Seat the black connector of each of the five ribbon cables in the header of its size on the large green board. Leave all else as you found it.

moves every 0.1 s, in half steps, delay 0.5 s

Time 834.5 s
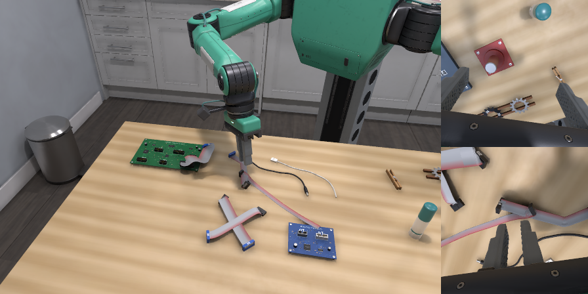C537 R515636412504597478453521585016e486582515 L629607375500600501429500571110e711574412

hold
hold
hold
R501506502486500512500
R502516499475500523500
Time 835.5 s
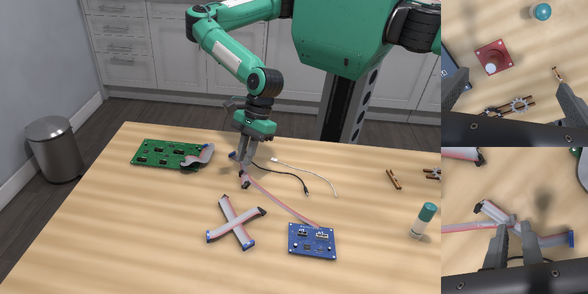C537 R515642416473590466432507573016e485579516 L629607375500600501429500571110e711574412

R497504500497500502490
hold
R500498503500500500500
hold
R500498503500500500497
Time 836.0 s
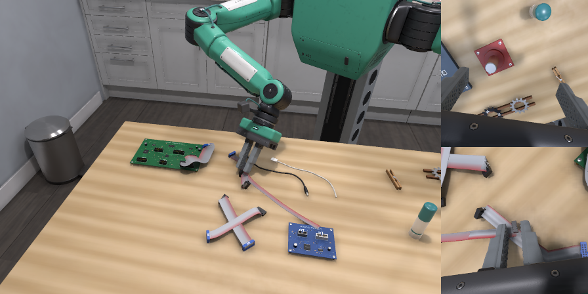C537 R514647415459577451430509571016e485581516 L629607375500600501429500571110e711573412

hold
hold
R496490508509502489507
R491482511517504476500
R488484514523506464500
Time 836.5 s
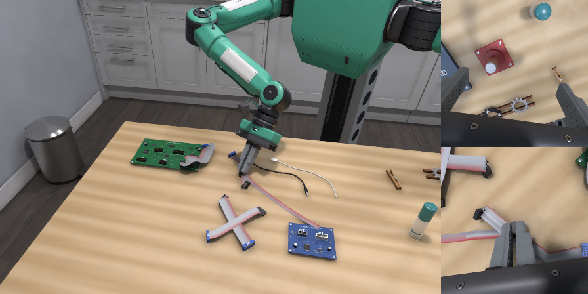C537 R514647414459576450430509571005e485581516 L629607375500600501429500571110e711573412

R487488516530508456500
R486492518534508454500
R487494516535508453500
R488498518536508455500
R488500518538510456500
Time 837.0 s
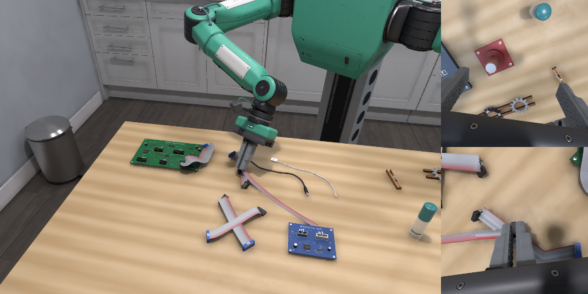C537 R512645416471587461434511574005e483580518 L629607375500600501429500571110e711573412

R488504518539510458500
R489508515537508459500
R491510511532508465500
R494514509524506475500
R499514508517504486500
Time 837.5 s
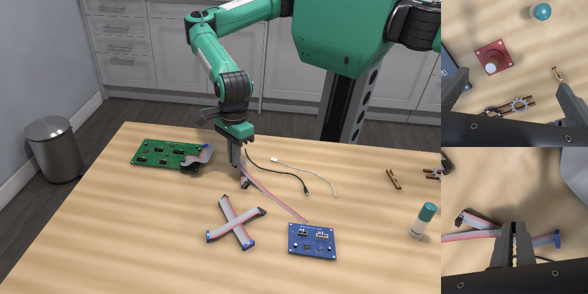C537 R508644420511599495446510584005e487584515 L629607375500600501429500571110e711573412

R500510507510502493500
R499508506503500498500
hold
hold
hold
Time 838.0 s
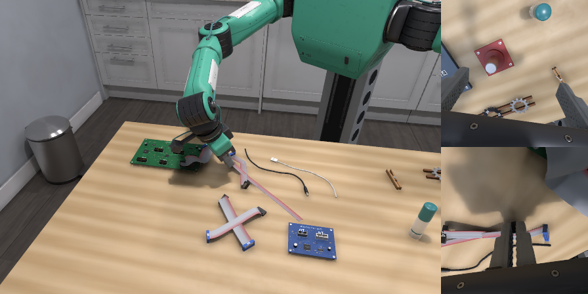C537 R505647422540590520453501588006e499589503 L629607375500600501429500571110e711573412

hold
R497506502496500508500
R492508499492500516500
R489510498488500528500
R489510498482500537500
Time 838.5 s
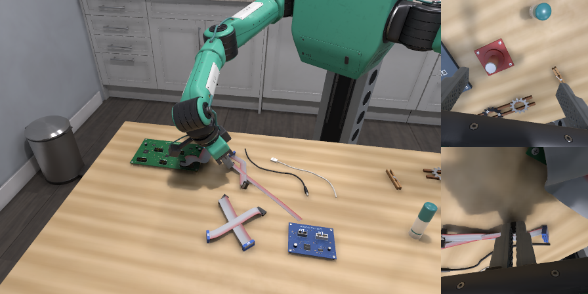C537 R505648422541589521453500589006e501590502 L629607375500600501429500571110e711573412

R490508500477500541500
R491508501477500541500
R491508501480500541500
R491508501480502541500
R491508501478502542500
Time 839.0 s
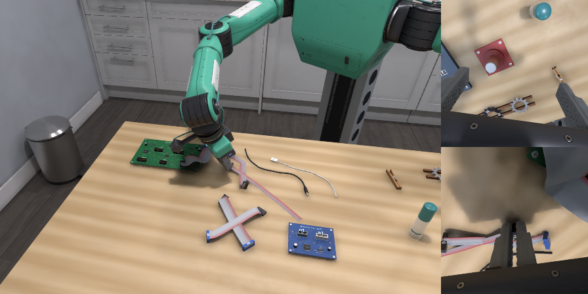C537 R504649422524596513453500588006e495588507 L630607375500600501429500571110e711573412

R492508503481500538500
R493510505489500523500
hold
hold
hold
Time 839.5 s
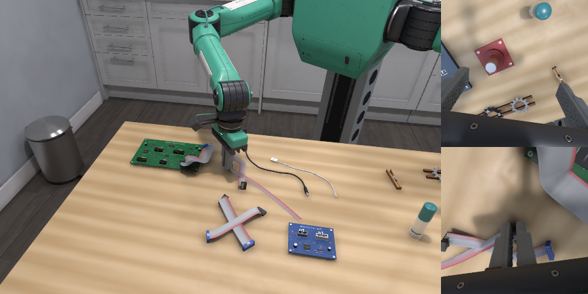C537 R503648421487599493454500589006e487581514 L629607375500600501429500571110e711573412

R497510507501498502500
hold
R497510507501500502500
hold
R497506507501500502490
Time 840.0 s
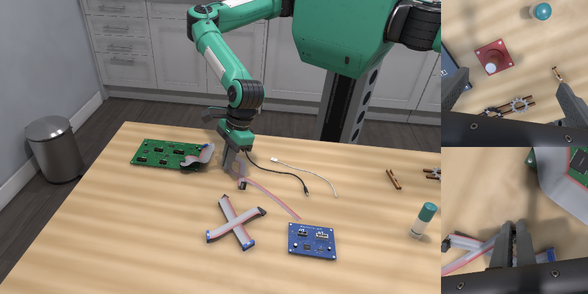C537 R503648420478597488454501589006e486579515 L629607375500600501429500571110e711573412

R497488507
R497464507
R498436504500502500500
R498418504500506500500
R494402502500512500500
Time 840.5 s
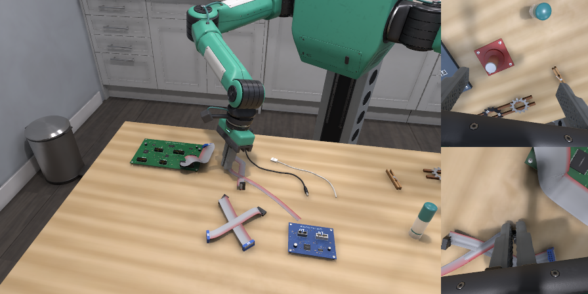C537 R503648421477597488453501588006e486579515 L629607375500600501429500571110e711573412

R488390501500516500500 L500498503
R481386501500518497500
R472390502500518497500
R460396502500520500500
R447404501500520500500
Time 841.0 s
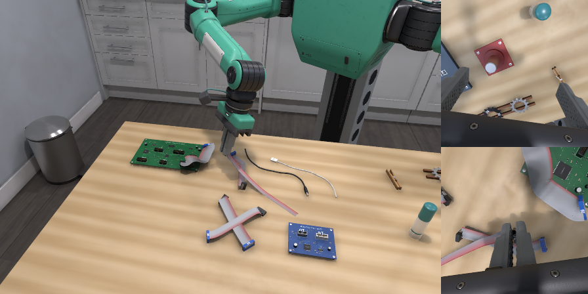C537 R501630421477597489458500591006e486570515 L629607375500600501429500571110e711573413

R426422499500520500500
R407446497500520500500
R397484500500520500500
R397518500500520503500
R409554503500520503500
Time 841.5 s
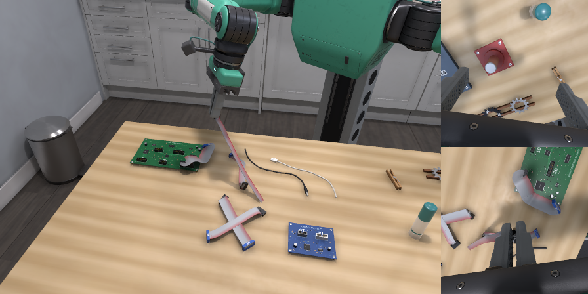C537 R492601421477597494475500597006e488556515 L629607375500600501429500571110e711573412

R426578506500520503500
R444598508500520503500
R464608508500520503500
R478612511500520503500
R488606511500518503500
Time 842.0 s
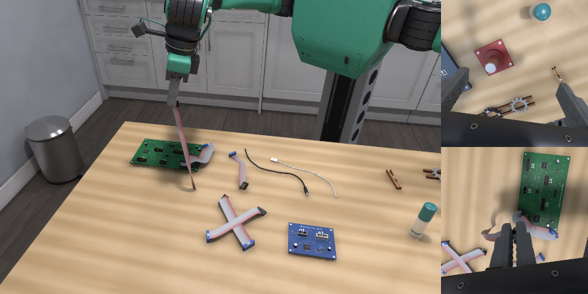C537 R465600419476597499495500600006e491557512 L629607375500600501429500571110e711573412

R494588509500514503500
R499566508498510501500
R500542507498506501500
R500526507
R501514504
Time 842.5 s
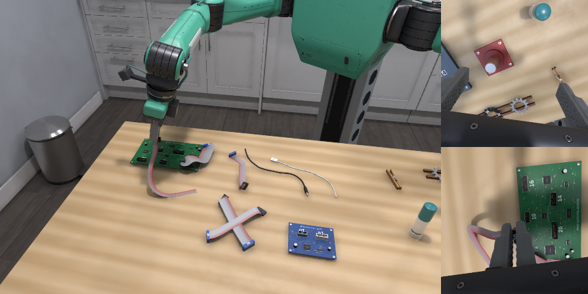C537 R455629421475597504514499599006e491572510 L629607375500600501429500571110e711573412

R501508504
hold
hold
hold
hold
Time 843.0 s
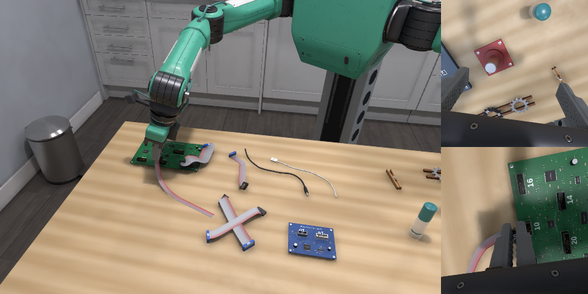C537 R455641422474596505519500598006e491578510 L629607375500600501429500571110e711573413

hold
R503502510488500496500
R504506517475500496500
R502506520470498496500
R504506519472498495500
R506506515474498494500
R505506514475498496500
R503504510
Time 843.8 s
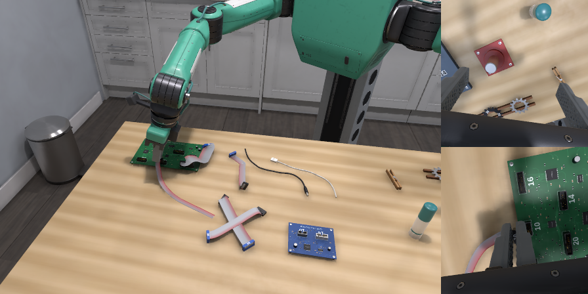C537 R455642423475597499519506598006e484578517 L629607374500600501429500571110e711573412

R502504506494500499500
R501504502 L501498502
R501504504
R499504506502500499500
R499506508504500499500
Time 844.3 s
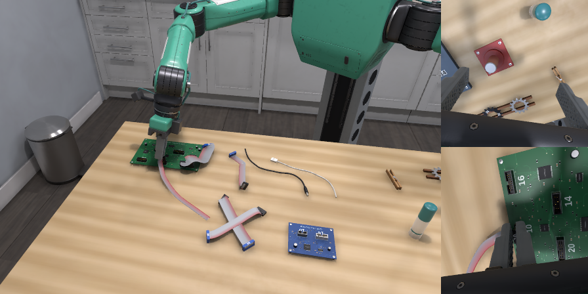C537 R456644427479595475518529594006e474581533 L629607375500600501429500571110e711573413

R497508507516502501500
R497508507527502503500
R498510504532502504500
R498510504533502506500
R498510504531500505500
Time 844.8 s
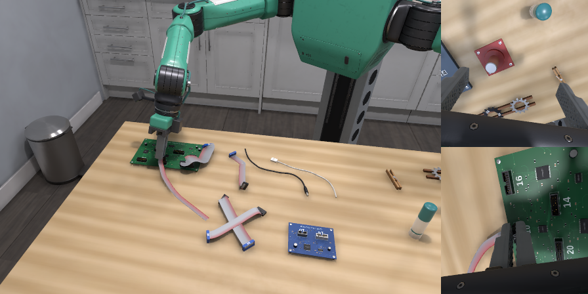C537 R456644427479594474518530594005e473581533 L630607375500600501429500571110e711573413

R499510506525500504500
R499510506516502501500
R499510506
R499510506503500500500
hold
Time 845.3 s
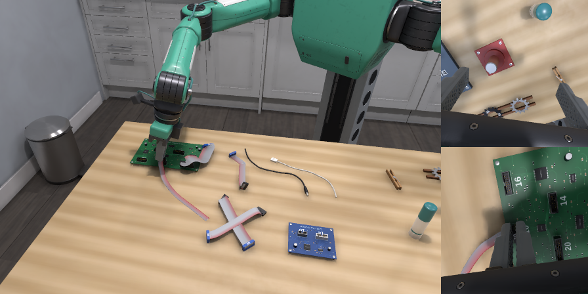C537 R456644426475597500518504598005e484579518 L629607375500600501429500571110e711573412

L498498501
hold
hold
hold
hold
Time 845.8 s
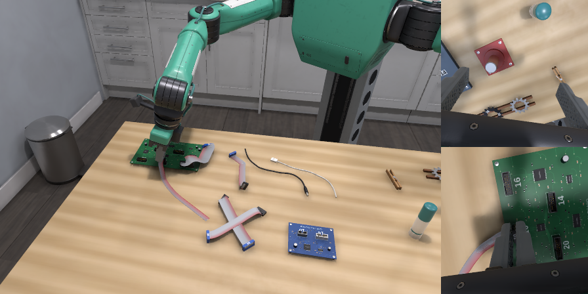C537 R456644426474596507519498598005e487579513 L629607375500600501429500571110e711573412

L500498503
hold
R497510507
hold
hold
R497506507
R497502507500500500510
R497502507500500500506
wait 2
R498500504
R496492505
R496484505
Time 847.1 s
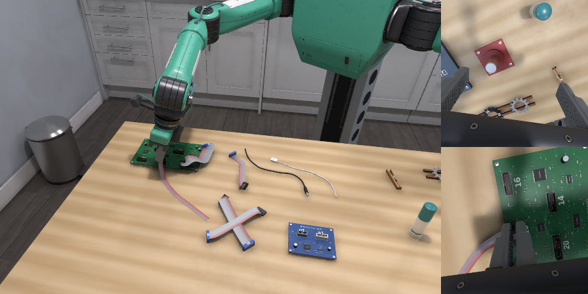C537 R456645426475596507519498598014e487579514 L629607375500600501429500571110e711573412

R498486504
R502494503497500500489
hold
R501498502497500500500
L500498503
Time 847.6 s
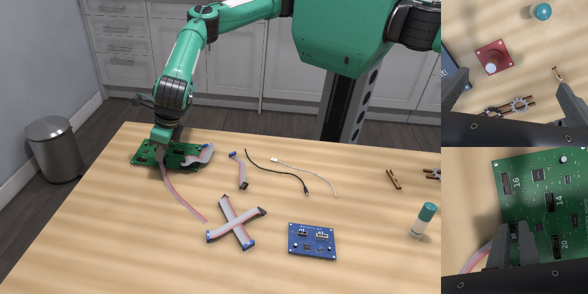C537 R456643426474596507519498598011e487579514 L629607375500600501429500571110e711573412

hold
R501504504
R501510504
R501514504
R501520504 L500498503
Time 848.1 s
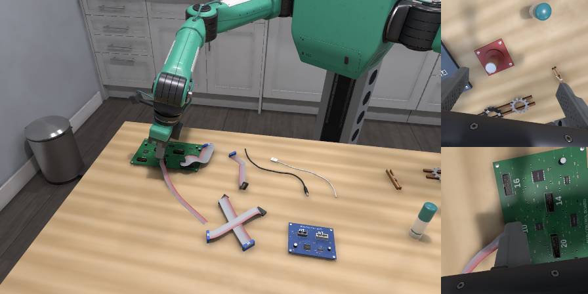C537 R456643426475597505519500598000e486578515 L629607375500600501429500571110e711573413

R500526503
R498530504
hold
hold
hold
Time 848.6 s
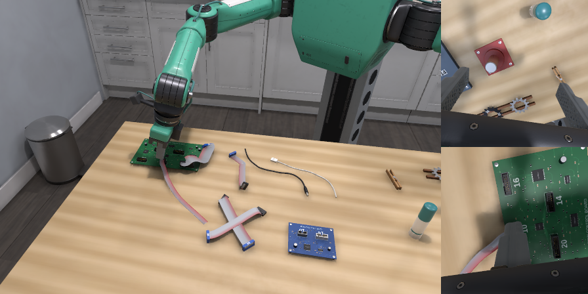C537 R456643426475597504519500598000e486579515 L630607375500600501429500571110e711573412

hold
R509492499499498496500
R523458494499498491500
R554442479496496483500
R586448469493496476516
R601470463493494473500
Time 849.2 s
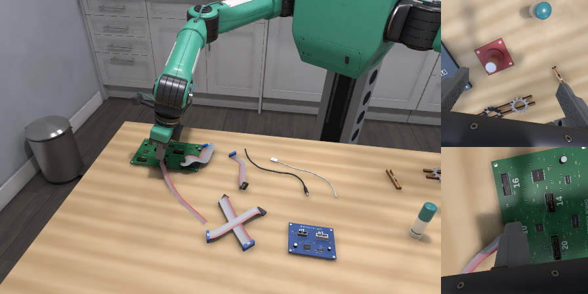C537 R456644426474597504519501598000e486579515 L630607375500600501429500571110e711573412

R602488460494494470500
R602498457494496470500
R602500457492496471500
R603504459491494470500
R600506461491494470500
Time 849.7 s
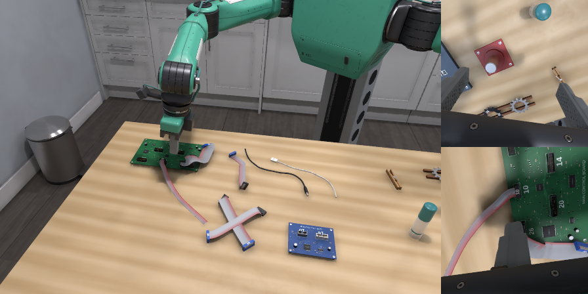C537 R473634419492600500515502599016e488576512 L630607375500600501429500571110e711573413

R583510468491496477500
R563512475493498483500
R541512486496498488500
R524512493498498494500
R512506499
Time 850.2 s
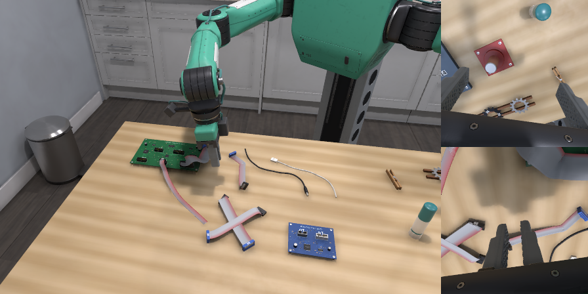C537 R502635407520598493511504599016e497581504 L629607375500600501429500571110e711573412

hold
R500498503
R500498503
R500500503498500497500
R500504503495500486500
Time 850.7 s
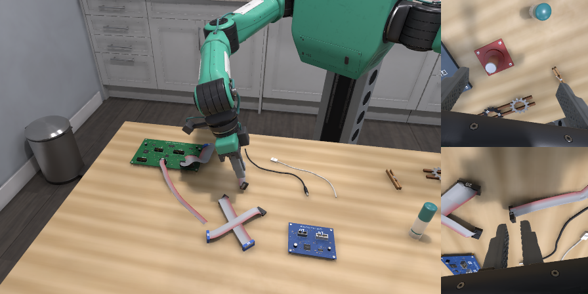C537 R513638402530595491510506599016e502585501 L629607375500600501429500571110e711573412

R500510503492500474500
R501516502490500465500
R506516501487500460500
R510516500487500460500
R510514500489500464500
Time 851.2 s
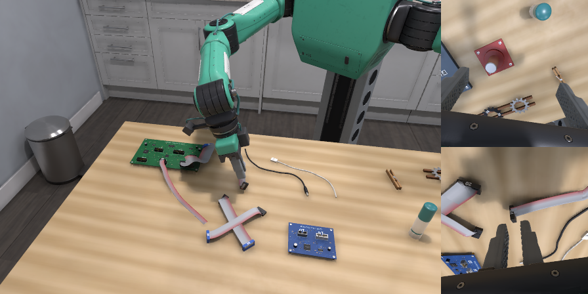C537 R513639402534593489510508599016e501586501 L629607375500600501429500571110e711573412

R512510499492500474500
R508508501495500486500
R507504503
R505502504499500498490
hold
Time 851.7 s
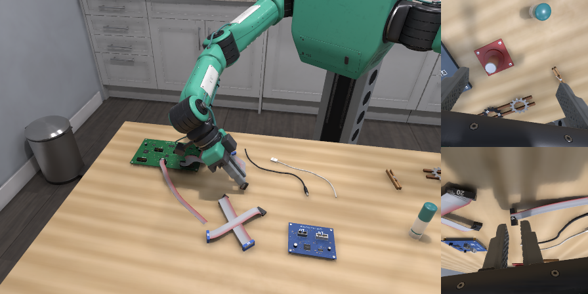C537 R514644401564574481514514598016e503596502 L629607375500600501429500571110e711573412

hold
hold
hold
hold
hold
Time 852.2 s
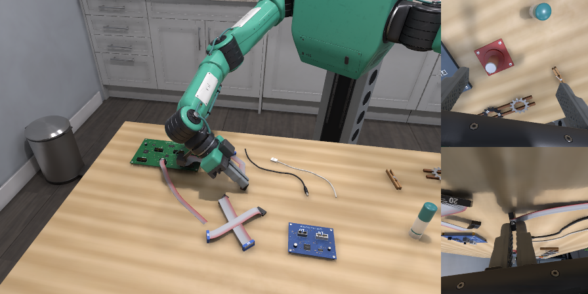C537 R515645401569569479515515598005e504599502 L629607375500600501429500571110e711573412

hold
R502498506
hold
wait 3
R501484504500498500490
R501464504497496502500
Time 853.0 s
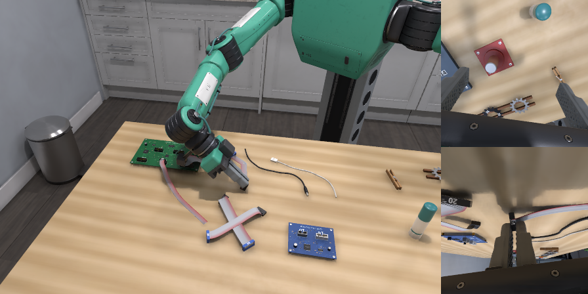C537 R515645401569569479515515598006e504599502 L629607375500600501429500571110e711573412

R497440507492492506500
R489424513487486506500
R476410517476474512500
R468408520467462516500
R461422525466458517500
R458440527465456520500
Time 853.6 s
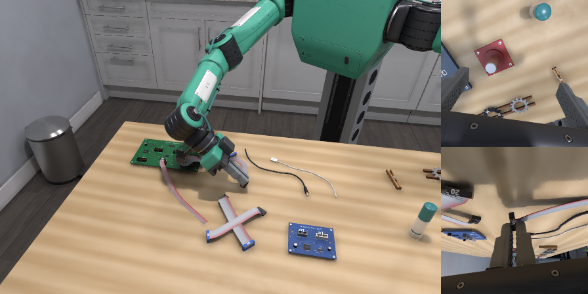C537 R515640401568570479512517598005e501596503 L629607375500600501429500571110e711573412

R452454529465454520500
R449462531467454519500
R444470532466454517500
R441476534466454517500
R441482534468454518500
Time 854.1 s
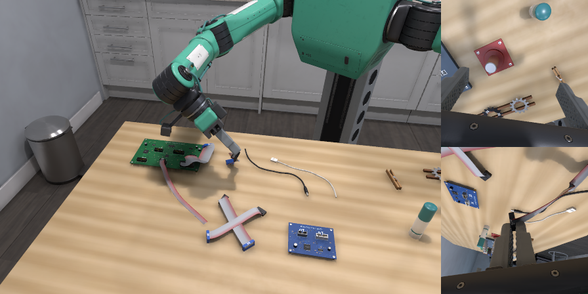C537 R507618405565574481479541588005e495584506 L629607375500600501429500571110e711573413

R441488537469452519500
R441494537468452518500
R439498536470452516500
R439502536473450517500
R441506537471450518500
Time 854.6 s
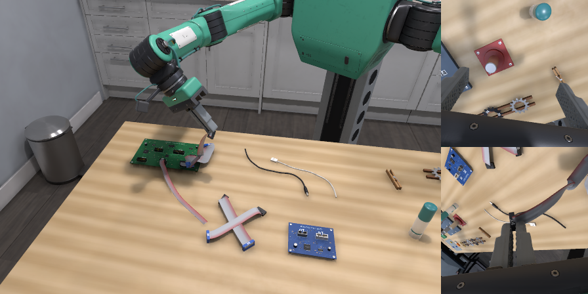C537 R491610413559579483437558552005e491578510 L629607375500600501429500571110e711573413

R443510538472448515500
R442514539472448515500
R447520535473448517500
R448528537474448516500
R454536535476448515500
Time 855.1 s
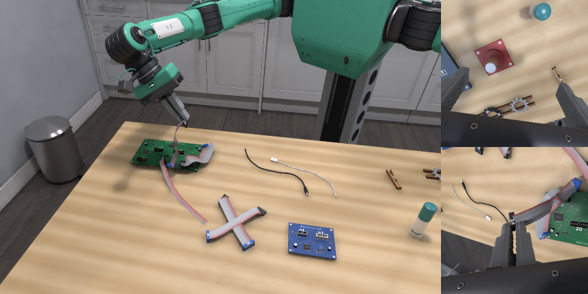C537 R474609422553584486415553500005e488574512 L629607375500600501429500571110e711573413

R458542534476448515500
R466550531477446516500
R472556530479446515500
R479558525478446513500
R486560522479446512500
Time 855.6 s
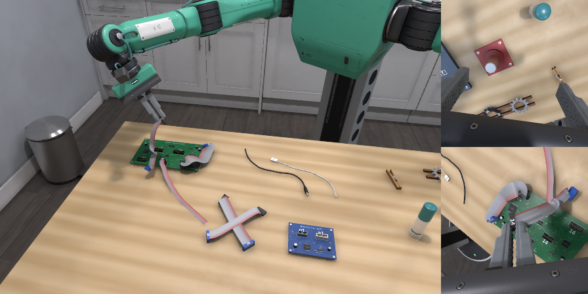C537 R457616431546588489423534446005e490573510 L629607375500600501429500571110e711573413

R492554520484456512500
R500544514489468508500
R501532512491480504500
R503524508494490502500
R503514508498496501500
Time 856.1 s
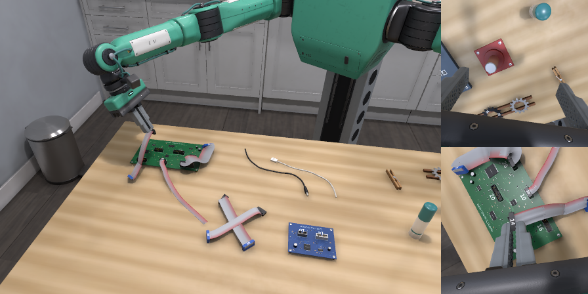C537 R448631437539592492459510409005e488580513 L629607375500600501429500571110e711573413

R503508505
R503502505
hold
hold
hold
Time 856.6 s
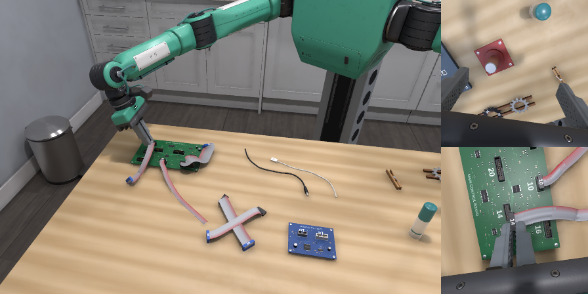C537 R447642439536593493480500402005e484586518 L629607375500600501429500571110e711573413

hold
hold
R503498505
hold
R503498505
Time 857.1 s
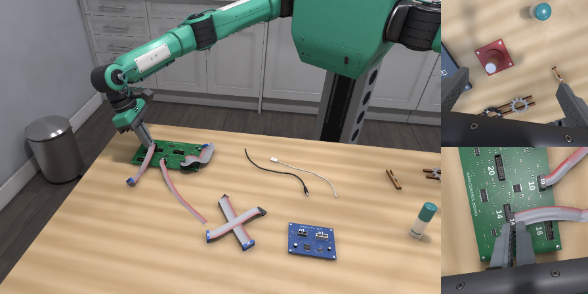C537 R447642439536593493480500402005e484586518 L629607375500600501429500571110e711573413

hold
hold
R505500507490498500500
R509502509481498501500
R508504511478500501500
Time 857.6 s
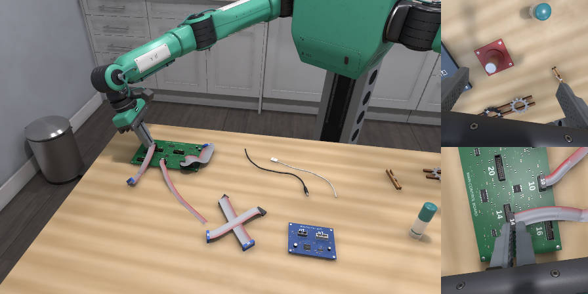C537 R448642439536593493480500402005e484586518 L629607375500600501429500571110e711573413

R509502509476500500500
R512502506471498501500
R513504508470498499500
R507504507480500499500
R502504503
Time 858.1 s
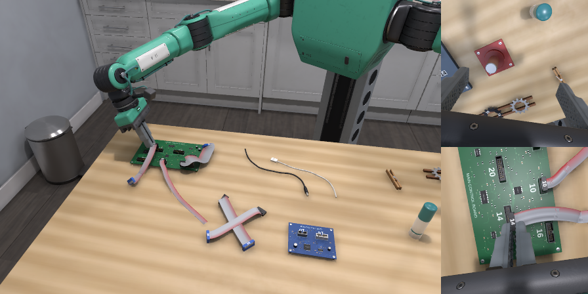C537 R449643440535593485481491402005e476591530 L629607375500600501429500571110e711573413

R501502502
hold
R499500506
R499502508502500499500
R497502507513500501500
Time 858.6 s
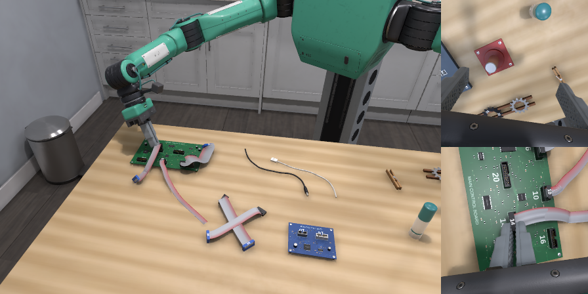C537 R451645441535587466482471406005e471597544 L629607375500600501429500571110e711573413

R497504507526500501500
R501506504531500502500
R501506504532502504500 L500498503
R501506504530502504500
R501508504524500503500
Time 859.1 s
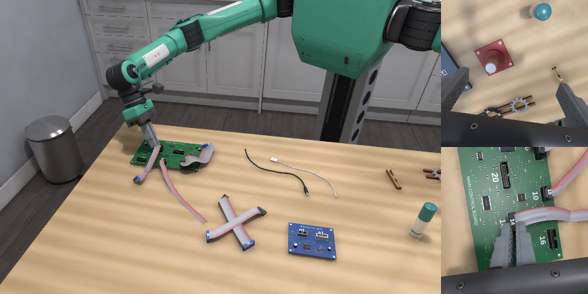C537 R451645441535588467482472406005e472597542 L629607375500600501429500571110e711573413

R501508504516500501500
R501508504
hold
hold
hold
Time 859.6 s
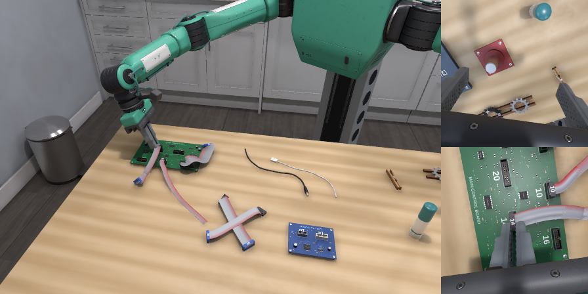C537 R451645440534594491481497402005e479590525 L629607375500600501429500571110e711573413

hold
hold
R502510503
R502514503
hold
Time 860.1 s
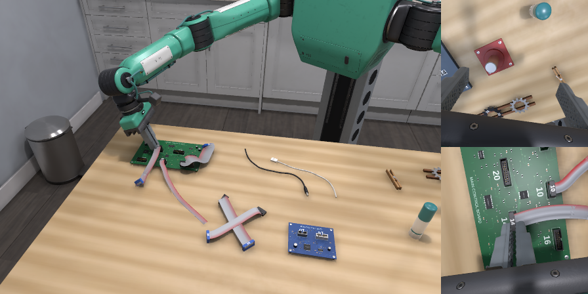C537 R451645440533594495481502402005e481589523 L629607375500600501429500571110e711573413

R502516503501500502500
hold
hold
R503506505
R503500505501500502510
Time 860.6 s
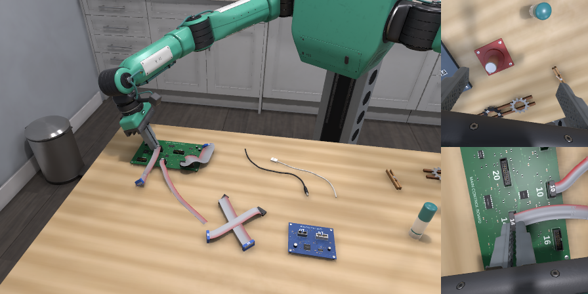C537 R451645440533594495481502402005e481589522 L629607375500600501429500571110e711573413

R503500505501500502506
hold
R502496503
R502494503
R502484503
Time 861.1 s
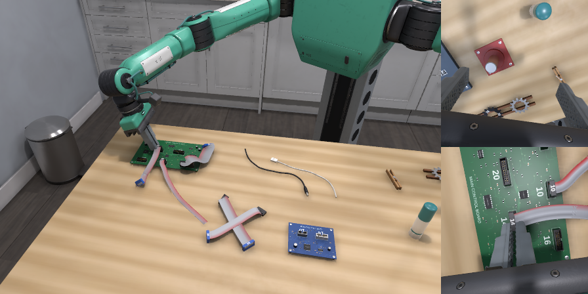C537 R451646440533594495481502402005e481589523 L629607375500600501429500571110e711573412

R502474503
R511478502498500497500
R520490501497500495489
R520498501495500496500
R516500501495500496500
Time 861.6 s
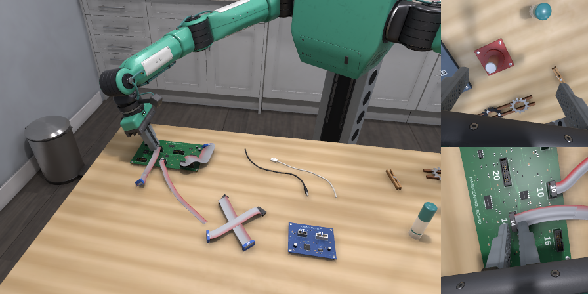C537 R451645440532595496481502402011e480589523 L629607375500600501429500571110e711573413

R510500503
hold
R502502503
R501510504
R501516504
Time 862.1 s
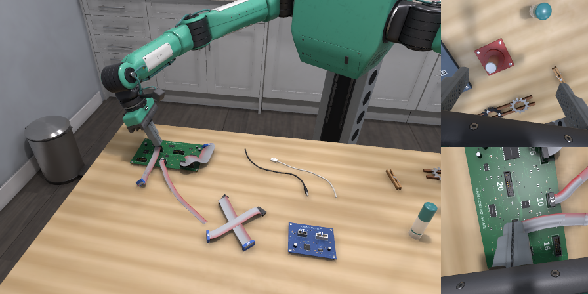C537 R455642440535594493481500402000e478589527 L629607375500600501429500571110e711573413

R501522504
R502528503
R502534503
R503530505
R503530505
